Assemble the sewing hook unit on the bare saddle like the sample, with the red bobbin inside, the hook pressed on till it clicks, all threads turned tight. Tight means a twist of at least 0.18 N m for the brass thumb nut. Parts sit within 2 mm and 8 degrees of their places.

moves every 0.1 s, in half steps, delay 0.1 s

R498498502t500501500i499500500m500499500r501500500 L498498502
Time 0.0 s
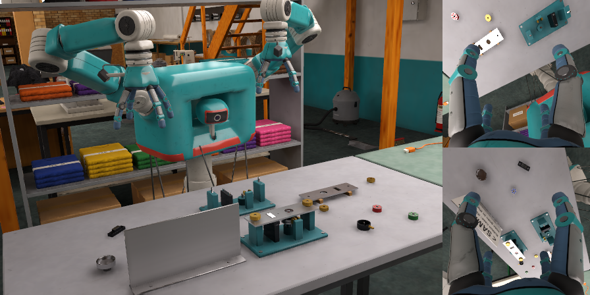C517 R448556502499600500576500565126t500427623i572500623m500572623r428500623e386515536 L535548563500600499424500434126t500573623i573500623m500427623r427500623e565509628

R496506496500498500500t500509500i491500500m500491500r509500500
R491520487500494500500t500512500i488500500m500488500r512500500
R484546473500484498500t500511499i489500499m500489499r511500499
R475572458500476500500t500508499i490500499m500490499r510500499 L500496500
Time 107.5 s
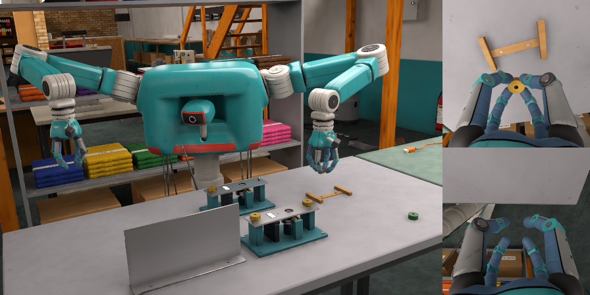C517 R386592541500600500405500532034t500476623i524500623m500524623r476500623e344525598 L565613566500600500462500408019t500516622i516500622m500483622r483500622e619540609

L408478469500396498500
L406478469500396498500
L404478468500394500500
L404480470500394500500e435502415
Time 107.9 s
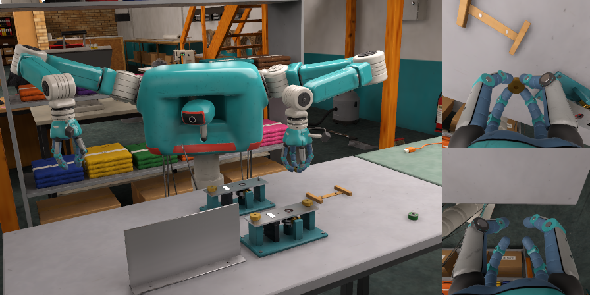C517 R386592541500600500405500532034t500476623i524500623m500524623r476500623e344525598 L547609560500600501528500404019t500516622i516500622m500483622r483500622e612542594

L402480470500394500500
L408482471498400500500
L420486476498412500500
L441496483500434500500
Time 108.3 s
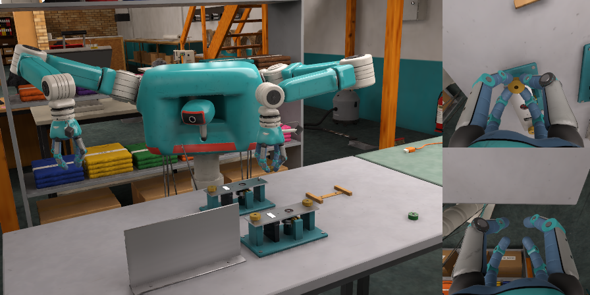C517 R386592541500600500405500532034t500476623i524500623m500524623r476500623e344525598 L524605552500600500590500456019t500516622i516500622m500483622r483500622e593542574

L465504489500456500500
L484506495500478500500
L496502500500492502500
hold
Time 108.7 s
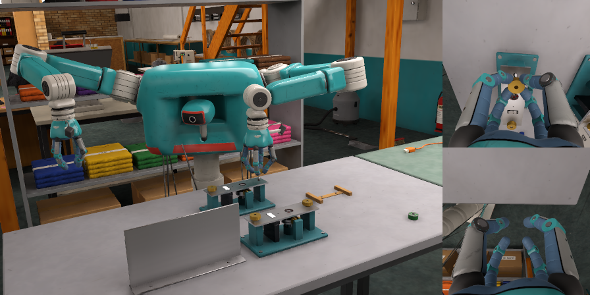C517 R386592541500600500405500532034t500476623i524500623m500524623r476500623e344525598 L519607550500600500597500475019t500516622i516500622m500483622r483500622e588543570

hold
hold
L500498502500494498500
L500500504500486498500
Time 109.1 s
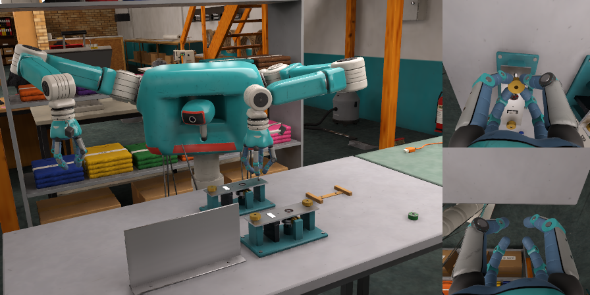C517 R386592541500600500405500532034t500476623i524500623m500524623r476500623e344525598 L519607551499600500597501476019t500516622i516500622m500483622r483500622e589543570

L502502504498482500500
L502504504498482500500
L502502504500488500500
L500502502
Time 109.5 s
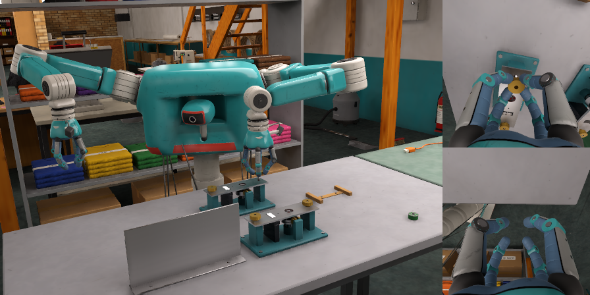C517 R386592541500600500405500532034t500476623i524500623m500524623r476500623e344525598 L520608551500600500599500488019t500516622i516500622m500483622r483500622e589544570

L500502502
L500502502
L500502502
L500502502
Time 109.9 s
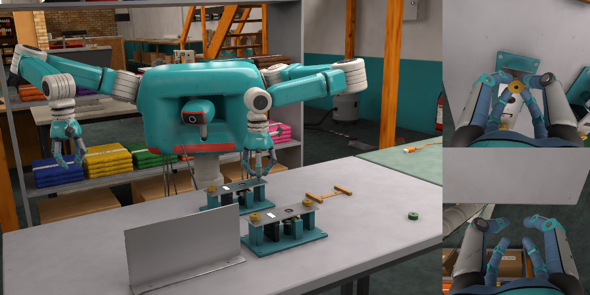C517 R386592541500600500405500532034t500476623i524500623m500524623r476500623e344525598 L520609551500600500599500489019t500516622i516500622m500483622r483500622e589544570

L500504502
L500508502
L500508502
L500504502
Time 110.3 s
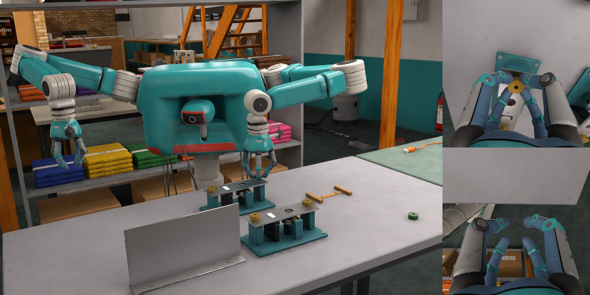C517 R386592541500600500405500532034t500476623i524500623m500524623r476500623e344525598 L519610551500600500599500489019t500516622i516500622m500483622r483500622e589545570

hold
L502500502
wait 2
L500500502500516500500
L500500502500536500500e500496500
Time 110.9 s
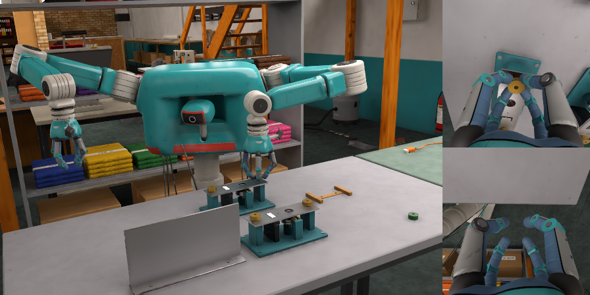C517 R386592541500600500405500532034t500476623i524500623m500524623r476500623e344525598 L519611551500600500599500488019t500516622i516500622m500483622r483500622e589546570

L502500502500570500500
L502500502500600500500
L500500502500614500500
L500500502500616500500i483501491m500519490r518501491
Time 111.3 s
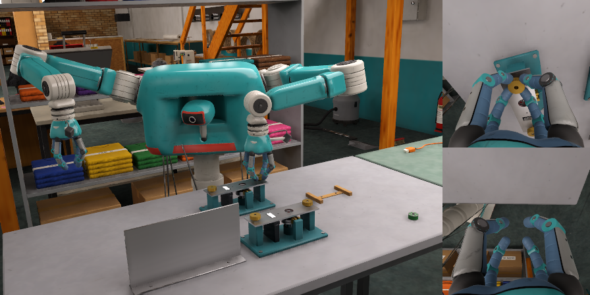C517 R386592541500600500405500532034t500476623i524500623m500524623r476500623e344525598 L519611551500600500569500427019t500516622i516500622m500483622r483500622e588546570

L500500502500616500500e502500500
L500500504500618500500
L502500504500618500500
L502500504502616500500
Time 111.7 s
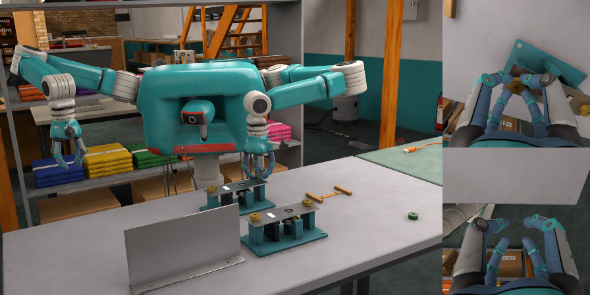C517 R386592541500600500405500532034t500476623i524500623m500524623r476500623e344525598 L519611551500600500500500400019t500516622i516500622m500484622r483500622e588546570

L502500504502616500500
L502500504500618502500e498502500
L502500504500618502500
L502500504500616500500
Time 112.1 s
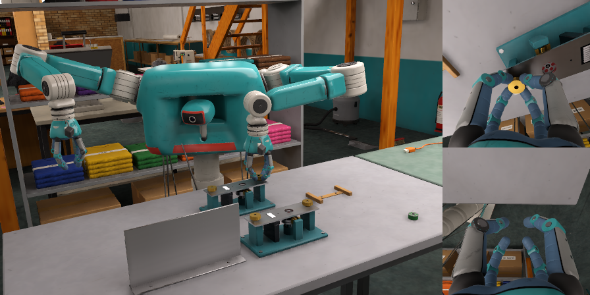C517 R386592541500600500405500532034t500476623i524500623m500524623r476500623e344525598 L519611551500600500424500435019t500516622i516500622m500484622r483500622e588547570

L502500504500616500500
L502500504500618500500i483501491r517501491
L502500504500618500500i483501491r517501491
L502500504500618500500i483501491r517501491e498500500
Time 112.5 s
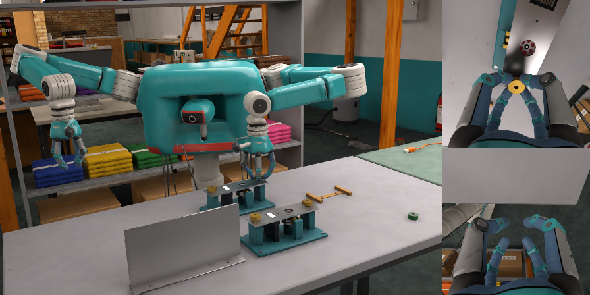C517 R386592541500600500405500532034t500476623i524500623m500524623r476500623e344524598 L519611551500600500401500516019t500516622i516500622m500484622r483500622e589547570

L502500504500618500500i483501491r517501491
L502500504502618500500i483501491r517501491
L504500502502616500500i482502491r517501491
L504500502500616500500i482502491r517502491e500502500
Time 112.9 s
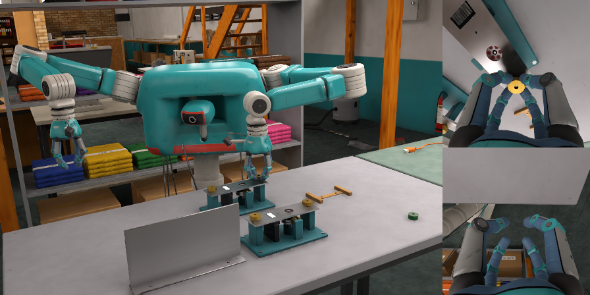C517 R386592541500600500405500532034t500476623i524500623m500524623r476500623e344525598 L519611551500600500449500586019t500516622i516500622m500483622r483500622e588548570

L502500502500616500500i482502491r517502491
L502502502500618500500i482502490r517502491
L502500502500616500500i482502490m500519489r517502491
L502500502500616500500i482502491r517502491
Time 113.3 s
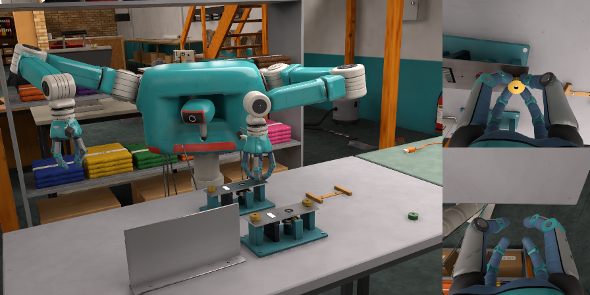C517 R386592541500600500405500532034t500476623i524500623m500524623r476500623e344524598 L519611551500600500532500595019t500516622i516500622m500483622r483500622e588548570

Re502500500 L502500502500618500500i482502491r517502491e502498500
L502500502500610500500i482502491r517502491
L502500502500568500500i482502491r517502491
L502500502502526500500t500488494i483502491r518502491
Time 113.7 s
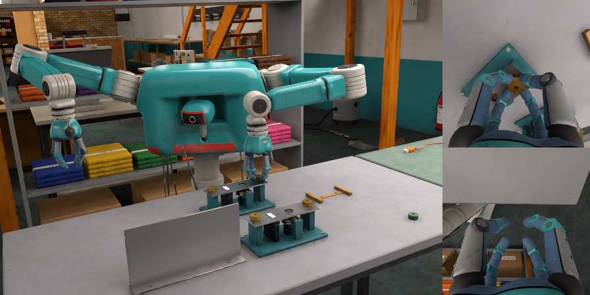C517 R386592541500600500405500532034t500476623i524500623m500524623r476500623e344524598 L519611551500600499590500543019t500516622i516500622m500483622r483500622e589548570

Li483502491r517502491
Li482502490r517502491
L500498502i482502491r518502491
Li483502491r518502491
Li483502491r518502491
Li482502491r518502491
Li483502491r518502491
Li483502491r518502491
L500498502i483502491r518502491
Li482502491r518502491
Li483502491m500518490r517502491
L500498502500498500500t500494497i492501496m500509496r509501496
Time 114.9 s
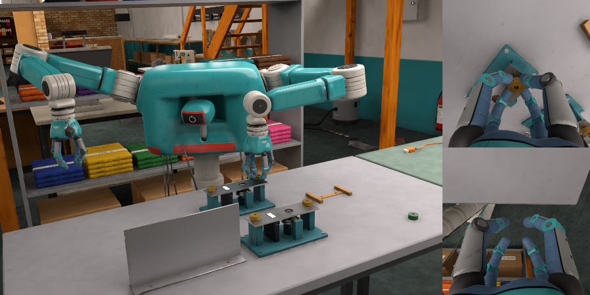C517 R386592541500600500405500532034t500476623i524500623m500524623r476500623e344524598 L519611551500600500592500539019t500516622i516500622m500483622r483500622e588548570

L502500502500494500500t500501500i501500500m500500501r500500501
L502502502498482500500t500502500i502500500m500499500r499500500
L502502502498468500500t500502500i502500500m500498500r498500500
L502500502500440500500m500499499
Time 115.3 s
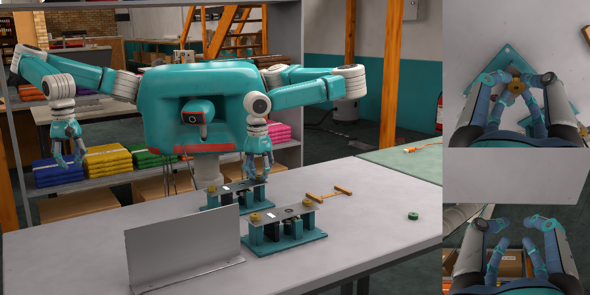C517 R386592541500600500405500532034t500476623i524500623m500524623r476500623e344524598 L519611551500600500588500547023t500518622i518500623m500481623r481500623e589548570

L502498502500410500500t500501500
L500496500500392500500
L500496500500386500500e496496500
L500496502500384498500
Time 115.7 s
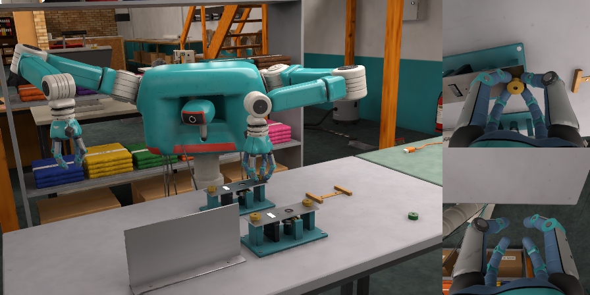C517 R386592541500600500405500532034t500476623i524500623m500524623r476500623e344524598 L519611551500600500538500592026t500519622i519500623m500480622r481500622e589549570

L500496502500386498500
L500496502500386500500
L502496502500386500500
L502496502500386500500e502494502
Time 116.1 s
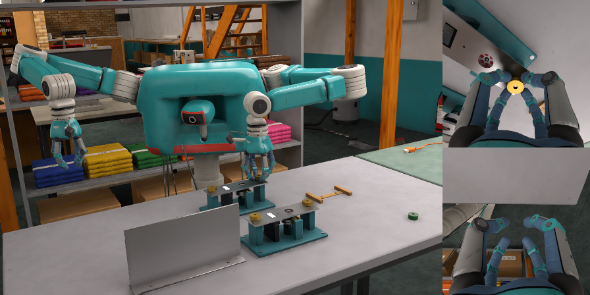C517 R386592541500600500405500532034t500476623i524500623m500524623r476500623e344524598 L519611551500600500446500584025t500519622i520500623m500480622r481500622e589548570

L500498500500384498500i499500499
L500498502500384498500i498500499
L500496502498386500500
L502496502498386500500
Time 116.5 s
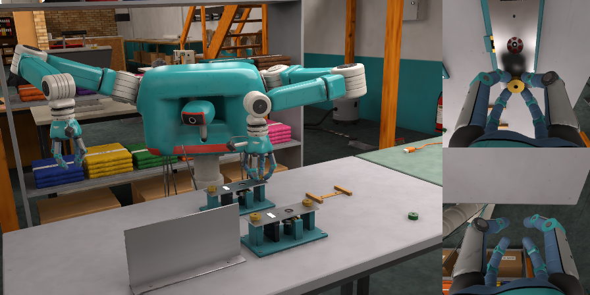C517 R386592541500600500405500532034t500476623i524500623m500524623r476500623e344525599 L519611551500600500403500524026t500519622i520500622m500480622r481500622e588548570

L500496502500384500500e498494500
L500498502500386498500t500499500
L500498502500386498500
L500498502500386500500
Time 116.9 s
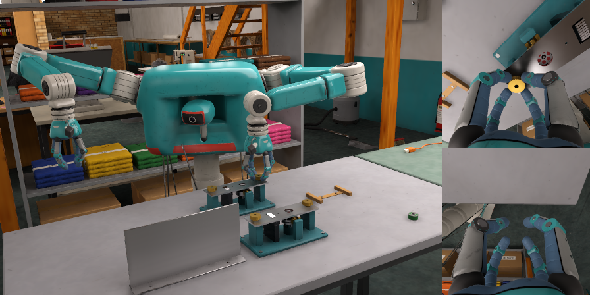C517 R386592541500600500405500532034t500476623i524500623m500524623r476500623e344524598 L519611551500600500418500442026t500519622i519500622m500480622r481500622e588547570

L502496502500386500500
L502496502500386500500e502492502
L500496502500384498500t500499499i500500501
L500496502500384498500i501500500
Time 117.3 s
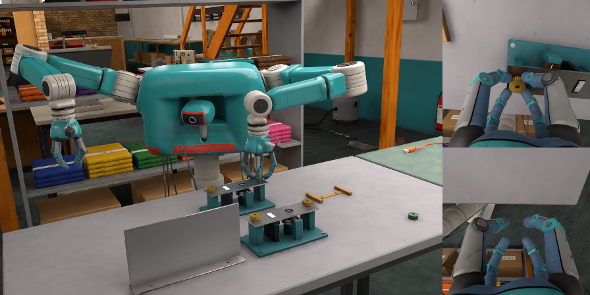C517 R386592541500600500405500532034t500476623i524500623m500524623r476500623e344525598 L520611551500600500490500400026t500519622i518500622m500480622r480500623e589546570

L500496502500386500500
L500498502500386500500
L500498502500386498500
L500496502500386498500t500499500e500490500
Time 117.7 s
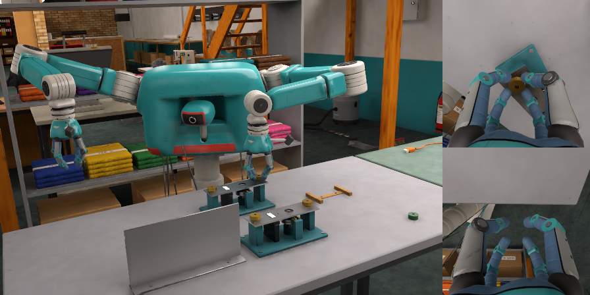C517 R386592541500600500405500532034t500476623i524500623m500524623r476500623e344525599 L519611551500600500569500428025t500519622i519500622m500480622r480500623e589546570

L500496500500386500500r501500499
L500496500500416500500i499500500
L500498502500460500500t500501500
Lt500501500
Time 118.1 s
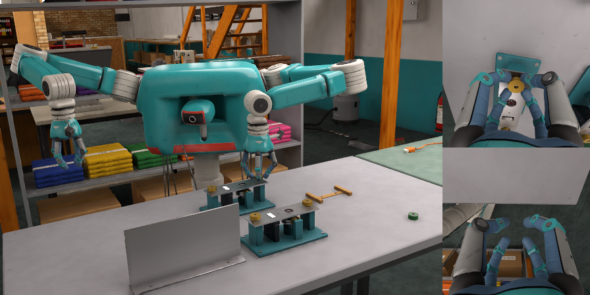C517 R386592541500600500405500532034t500476623i524500623m500524623r476500623e344524598 L519611551500600500599500489024t500518622i519500622m500480622r481500622e588545570

hold
Lt500502501i501500501m500499501r498500501
L502498502500510500500t500494501i497500501m500503501r506500501
L502498502500526498500t500493501r508500501
L500498502500556500500t500496500i496500500m500505500r504500500
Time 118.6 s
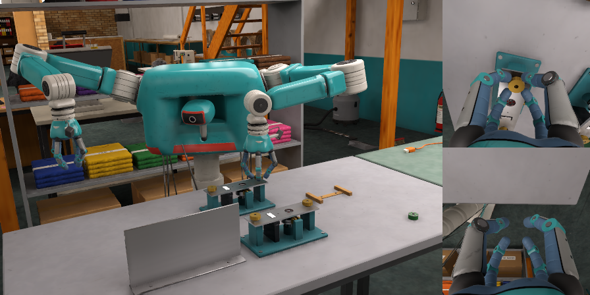C517 R386592541500600500405500532034t500476623i524500623m500524623r476500623e344524598 L519611551499600500599501488025t500519623i519500623m500480623r480500623e589545570

L500498502500590500500i499500499m500502499r502500499
L500498504500610500500t500494496i490500495m500510495r510500494
L500498504500614500500t500488494i483500491m500518491r519500490
L500498504500616502500t500485491i479500488m500522488r523500487e504500502
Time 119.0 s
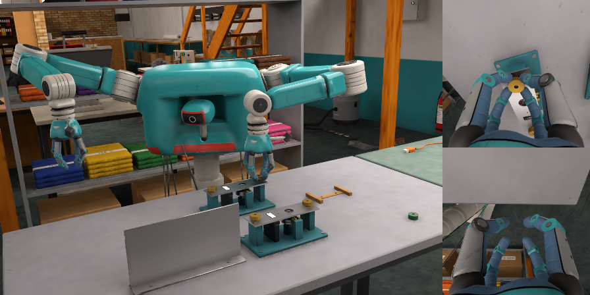C517 R386592541500600500405500532034t500476623i524500623m500524623r476500623e344524598 L520611551500600500567500426021t500516623i516500623m500482623r482500623e588546570

L500498504500616502500t500485492i481500489m500520489r522500488
L500496504500616500500
L500496504500616500500
L502498504500616500500e500498500
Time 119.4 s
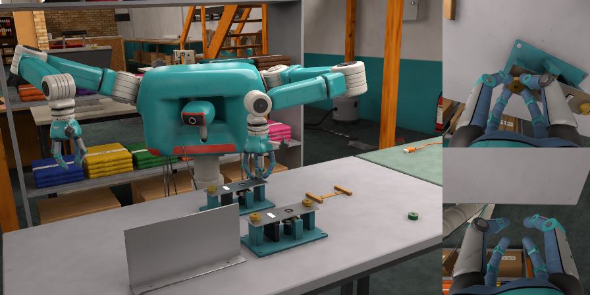C517 R386592541500600500405500532034t500476623i524500623m500524623r476500623e344525599 L519611551500600500498500400019t500516623i515500622m500483623r483500623e589546570

L502498506500616500500
L502496506500616500500
L502496506502616500500
L504498506502618500500
